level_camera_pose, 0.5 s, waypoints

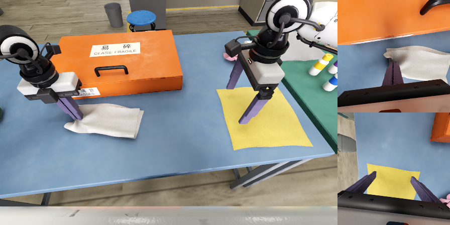R 213 383 309, 0 100 0, -5 0 100, 126. L -308 442 297, 1 100 0, 99 -1 13, 2. Base. Head 0 55. Camera 460, 0 82 57, 100 0 0
R553596327500600500495500600126 L423611324501600500599499513002 B500500500 E500500

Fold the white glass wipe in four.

L398611321501600500599499513000
